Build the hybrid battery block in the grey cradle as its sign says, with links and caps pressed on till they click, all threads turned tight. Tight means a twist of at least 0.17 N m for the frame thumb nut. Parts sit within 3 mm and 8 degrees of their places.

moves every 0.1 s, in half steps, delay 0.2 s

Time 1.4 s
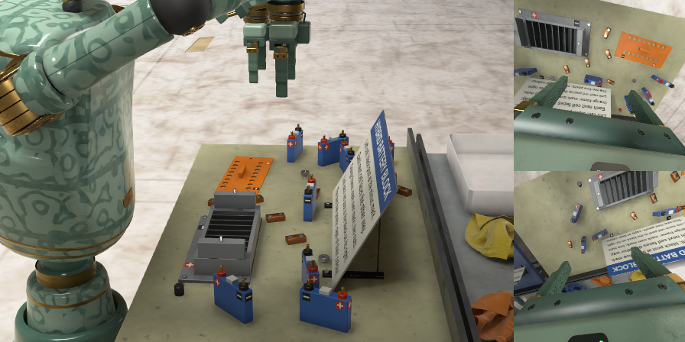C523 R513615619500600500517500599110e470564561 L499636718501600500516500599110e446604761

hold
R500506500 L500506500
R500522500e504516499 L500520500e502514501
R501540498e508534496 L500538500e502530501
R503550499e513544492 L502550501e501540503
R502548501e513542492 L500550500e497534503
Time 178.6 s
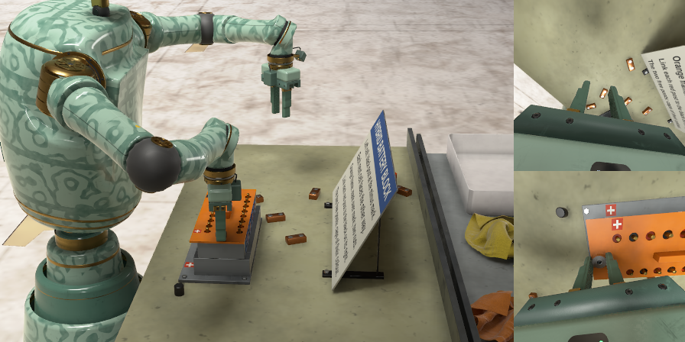C523 R479701632500600500515500599024e455632566 L514674759501600500559499419035e462627809

R502498499499616498500
R502498499497608499500
R502498499497568499500
R502498499500526500500
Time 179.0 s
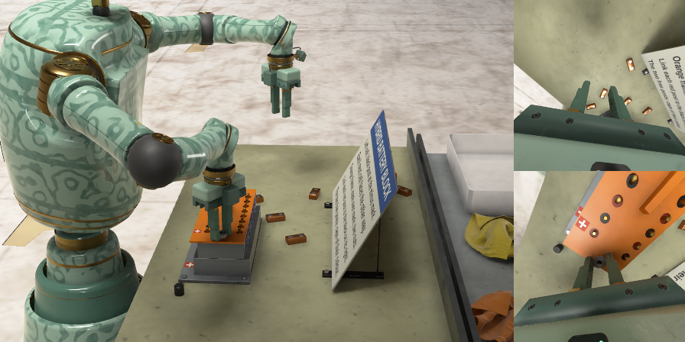C523 R479701632500600500582500557024e455631566 L514674759501600500559499419035e462627809

R502498499500504500500
hold
R500500500500500500500
hold
hold
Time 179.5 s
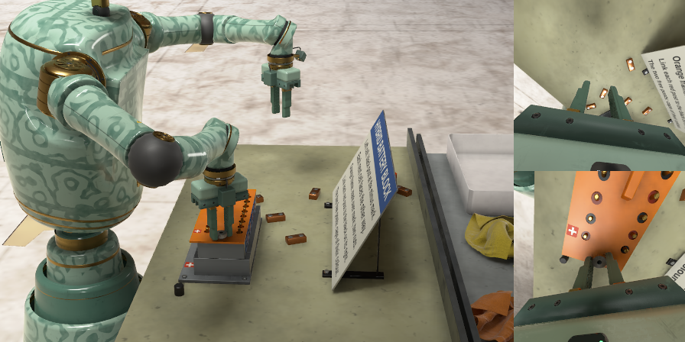C523 R479701632500600500589500546024e456630566 L514674759501600500559499419035e462627809

hold
R500500500500500500500
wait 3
R500500500500498500510
R500498500500494500508
R502498499499480498500
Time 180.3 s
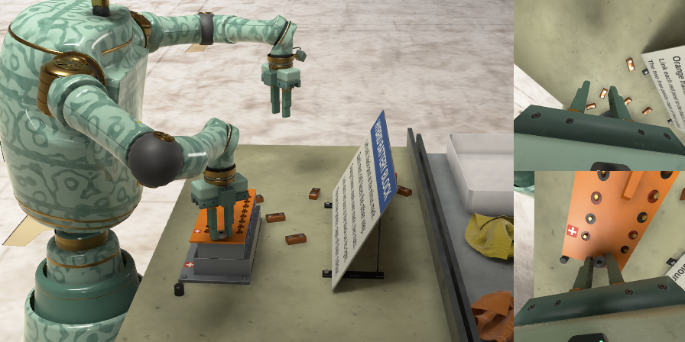C523 R479701632500600500589500546024e456630566 L514674759501600500559500419035e462627809

R500498500499444498500
R497498499500408500500
R497498499501390502500
R500500500500386500500
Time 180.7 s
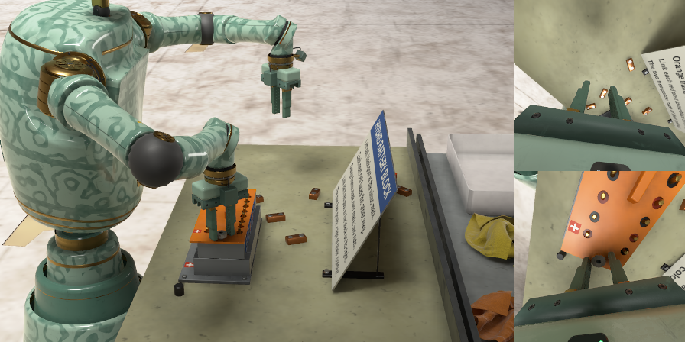C523 R479701632500600499572500569032e455631566 L514674759501600500559500419035e462627809

R500500500500386500500
R500500500500386500500
R500498500500386500500
R500498500500384500500
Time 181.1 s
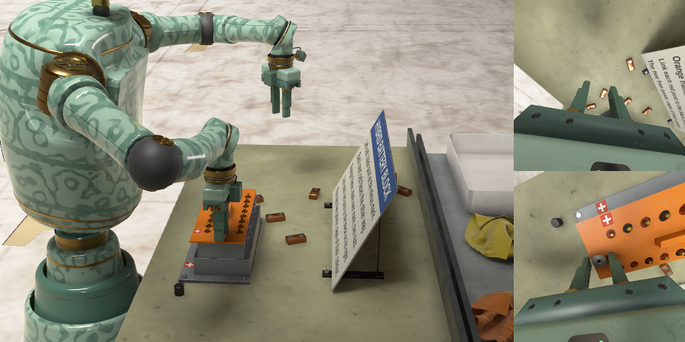C523 R479701632500600500499500600032e455632566 L514674759501600500559500419035e462627809

R497500499500384500500
R497500499500386500500
R500500500500386500500
R500500500501386502500
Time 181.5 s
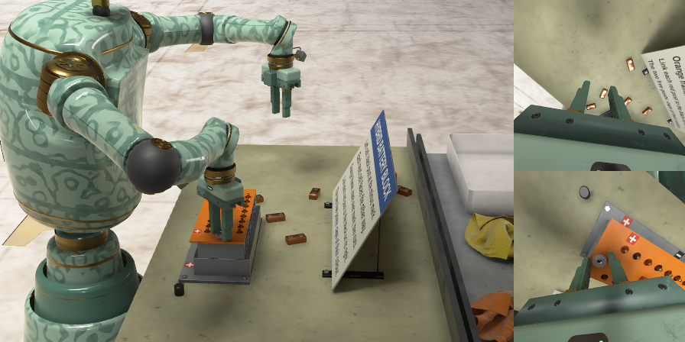C523 R479701632500600500425501566032e454634565 L514674759501600500559500419035e462627809

R500500500500386500500
R500498500500384500500
R498498501500384500500
R498500501500386500500
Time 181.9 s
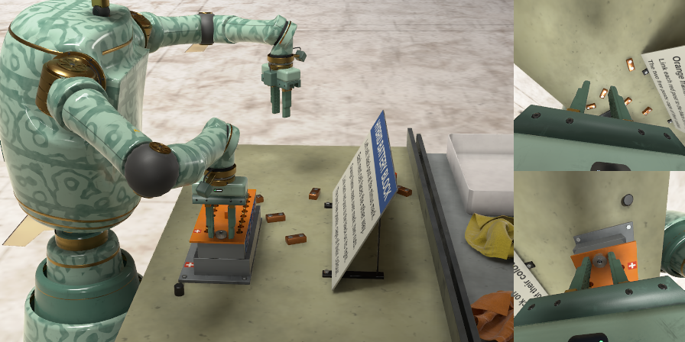C523 R479701632500600500401500490032e454636566 L514674759500600500559500419035e462627809

R500500500500386500500
R500498500500386500500
R500498500500384500500
R498500501500384500500
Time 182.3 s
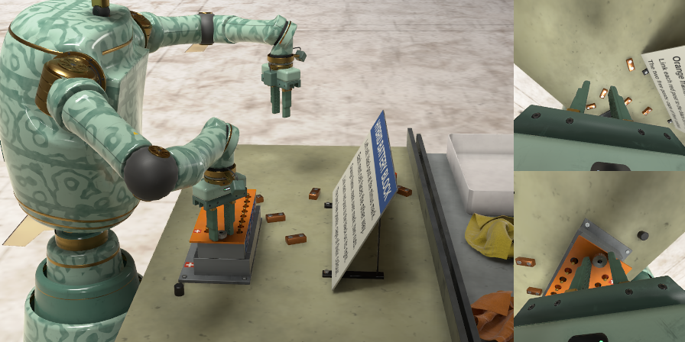C523 R479701632500600499440499420032e453637566 L514674759501600500559500419035e462627809

R497500499500386500500
R499498498501386502500
R500498500501386502500
R500500500502384499500
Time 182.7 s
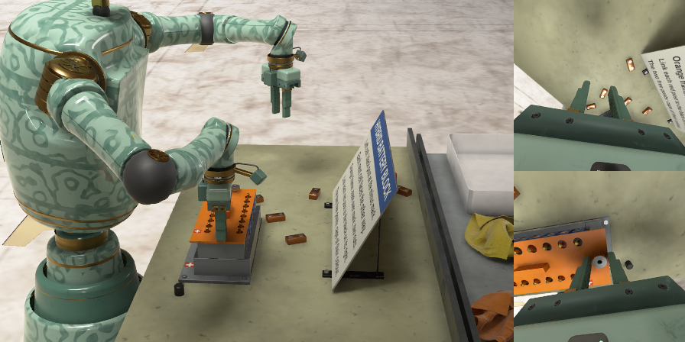C523 R479701632500600499519499402032e452639566 L514674759500600500559500419035e462627809

R500500500502384499500
R500500500500386500500
R498500501500386500500
R498498501500394500485
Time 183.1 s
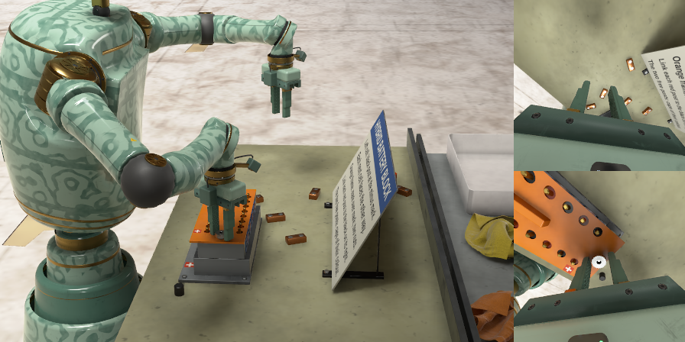C523 R479701632500600500585500448032e451641566 L514674759501600500559500419035e462627809

R499498498500432500500
R499500498500484500500
R502500499500546500500
R502500499500592500500
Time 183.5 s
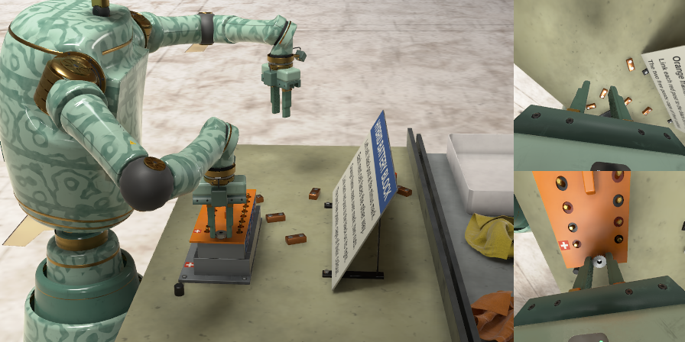C523 R479701632500600500600500506024e451642566 L514674759501600500559499419035e462627809

R502500499500612500500
R502500499500618500504
R500500500499618498500
R500500500499618498500
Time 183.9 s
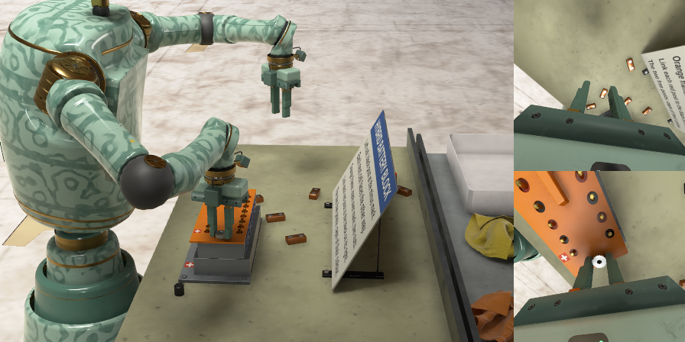C523 R479701632500600500584500446024e452640566 L514674759501600500559499419035e462627809

R500500500500616500500
R500500500500616500500
R500500500500616500500
R500500500500616500500
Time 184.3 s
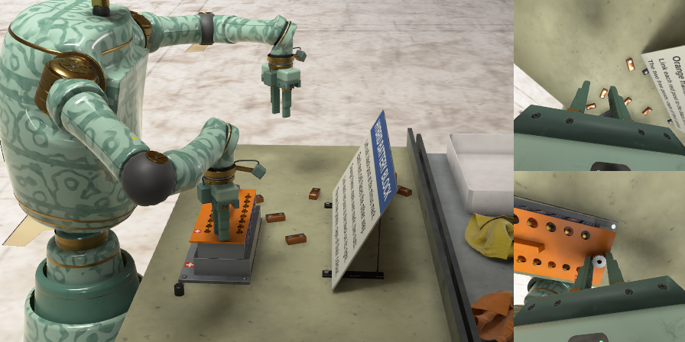C523 R479701632500600500516500401024e452638566 L514674759501600500559500419035e462627809

R500500500498616501500
R500500500498616501500
R500498500500616500500
R500498500499616498500
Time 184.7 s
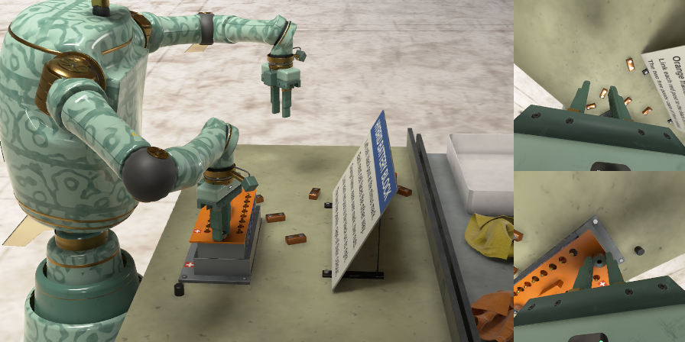C523 R479701632500600500437500422024e453636565 L514674759501600500559500419035e462627809

R500498500499616498500
R500498500500614500500
R500498500500616500500
R501498502500616500500
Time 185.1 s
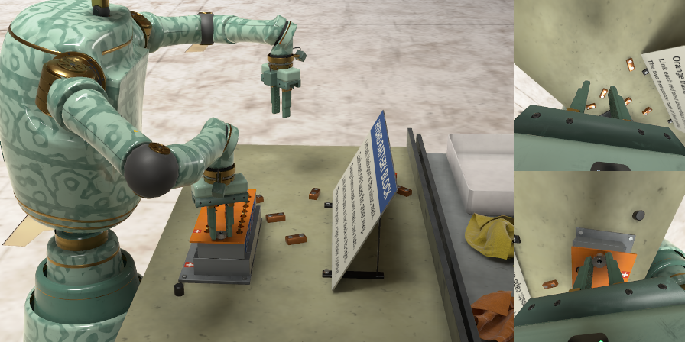C523 R479701632500600500400500495024e454635565 L514674759501600500559500419035e462627809

R501498502500616500500
R501498502500616500500
R500498500500614500500
R500498500499616498500
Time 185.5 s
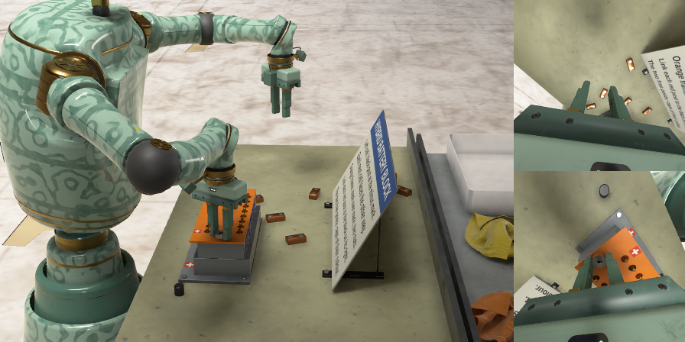C523 R479701632500600500429500571024e455633566 L514674759501600500559500419035e462627809

R502498499499616498500
R502498499500614500500
R502498499500616500500
R502498499499612498500
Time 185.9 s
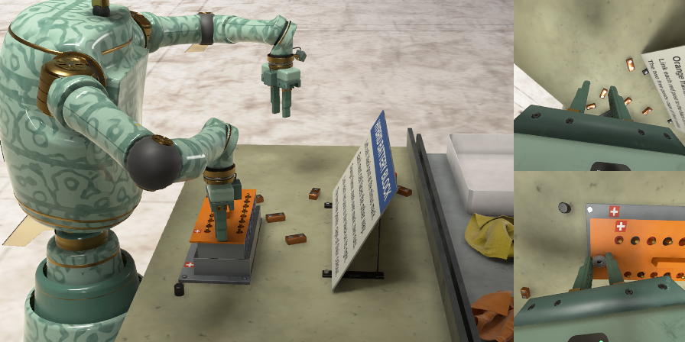C523 R479701632500600500504500600024e455631566 L514674759501600500559500419035e462627809

R498500501500462500500
R496500502
hold
hold
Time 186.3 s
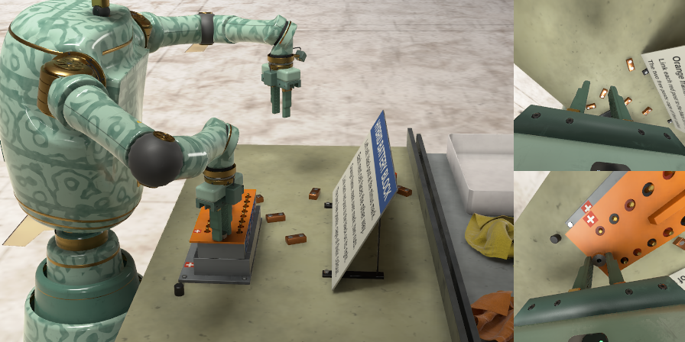C523 R479701632501600500527500596024e455631566 L514674759501600500559500419035e462627809

hold
R496500500501500502490
hold
R496500500501508502500
R496500500501524502500
R496500500501536502500
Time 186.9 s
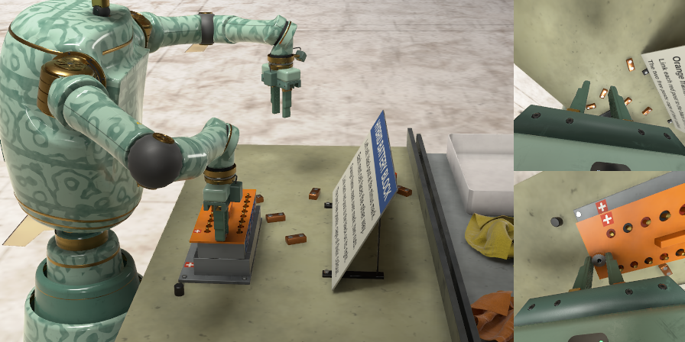C523 R479701632500600500519500598024e455631566 L514674759500600500559500419035e462627809

R496500500500542500500
R496500500500536500500
hold
R496500502501508502500
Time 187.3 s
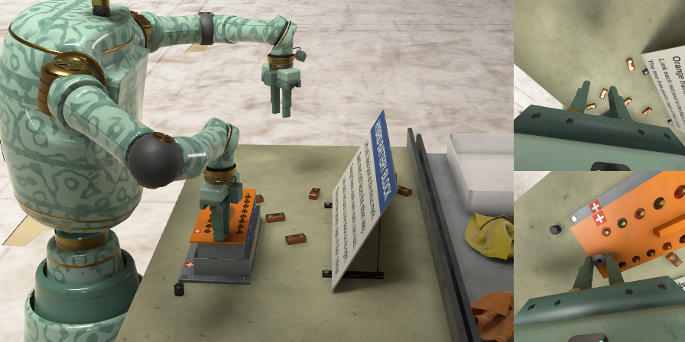C523 R479701632501600500542500591024e455630566 L514674759500600500559500419035e462627809

hold
hold
R496500502500502500511
hold
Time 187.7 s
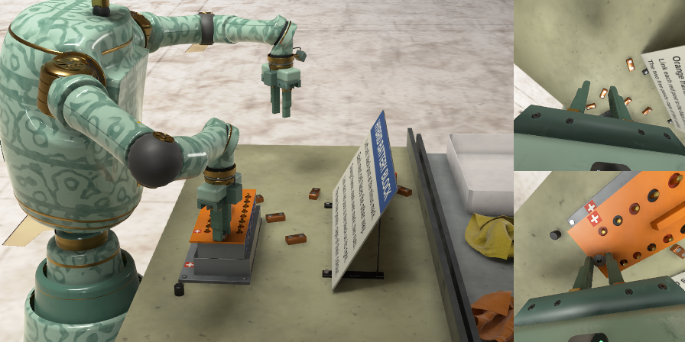C523 R479701632501600500546500589023e455630566 L514674759500600500559500419035e462627809

hold
hold
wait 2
R502492495
R507474484
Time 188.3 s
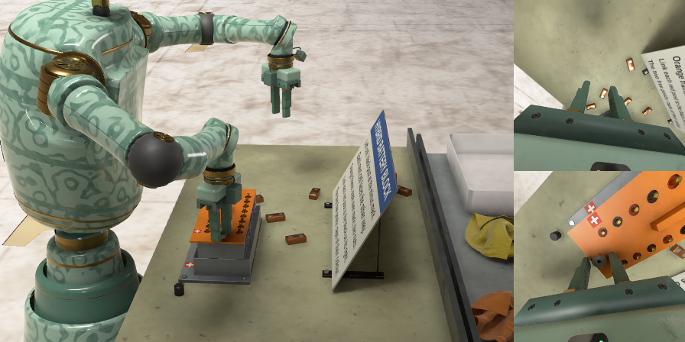C523 R479701632500600500546500589035e456631566 L514674759501600500559500419035e462627809

R521466463500498500503
R541474430500496500500
R558488402501494502500
R566498388501494502500
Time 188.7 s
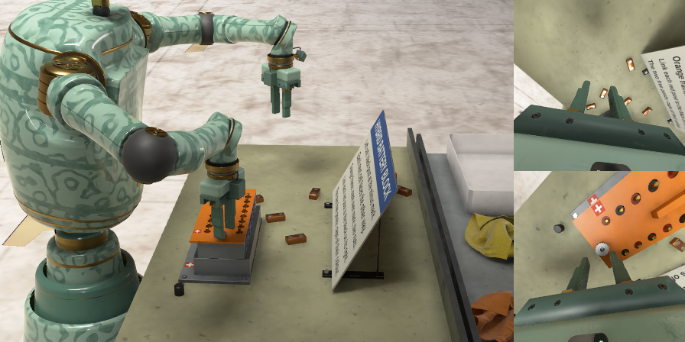C523 R483696625500600500545500589038e451627561 L514674759501600500559499419035e462627809

R568508387500492500500
R566518388499492498500
R566526388499492498500
R566532388499494498500
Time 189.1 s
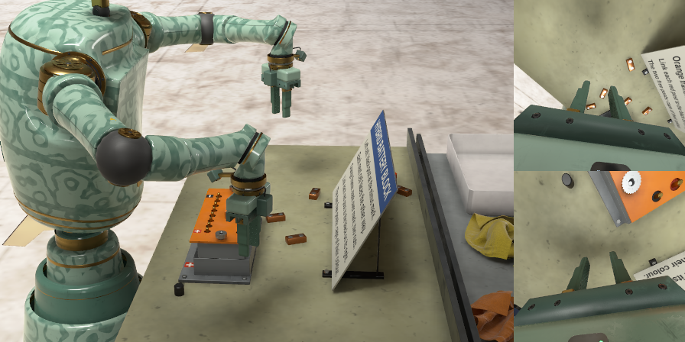C523 R497698601499600501540500592038e443626556 L514674759501600500559499419035e462627809

R566540391498494501500
R565546394497492499500
R562550397499492498500
R557552405499494498500
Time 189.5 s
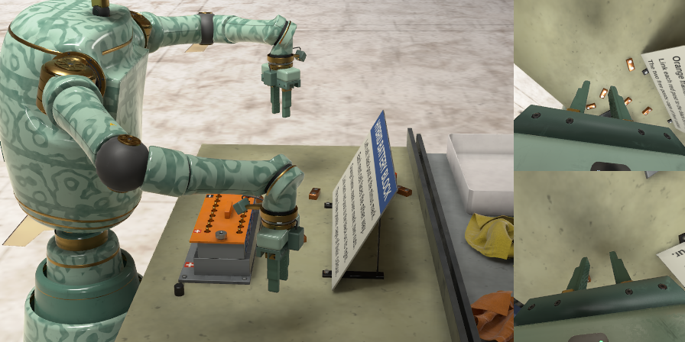C523 R511705578499600501536500593038e445630558 L514674759501600500559499419035e462627809

R547546419499496498500
R534534442
R523522467498498496500
R511510487
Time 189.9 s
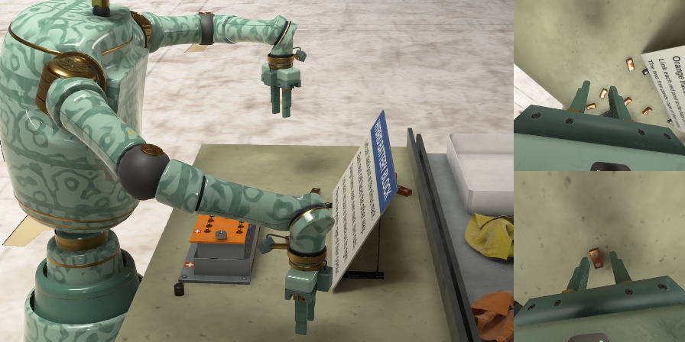C523 R521715561499600501533499595038e453636565 L514674759501600500559500419035e462627809

R502504499497498499500
hold
hold
R500498500
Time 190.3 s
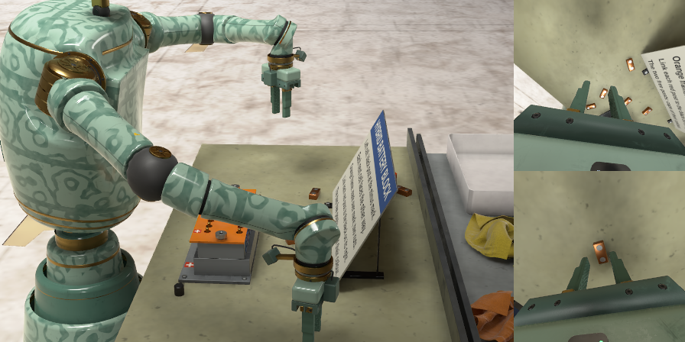C523 R522716559499600500531500595038e454637567 L514674759501600500559500419035e462627809

R500500500
R501516502500498500500
R502532504500496500500
R502538504
R502534504501498497500
